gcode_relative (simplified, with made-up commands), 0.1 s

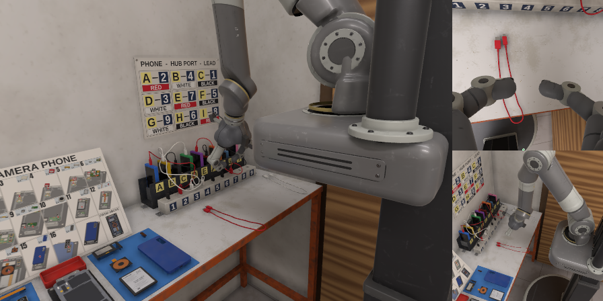R 467 -98 971, 38 -22 -90, -12 -98 19, 27, tips 0 -26 158, 30 124 157, 0 24 160, -30 124 158. Base. Camera -153 535 1267, 68 -68 -27, -72 -70 -4

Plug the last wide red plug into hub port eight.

G91 G1 X-2.9 Y0.1 Z-0.9 A1.1 B-0.3 C-3.4 S27.0
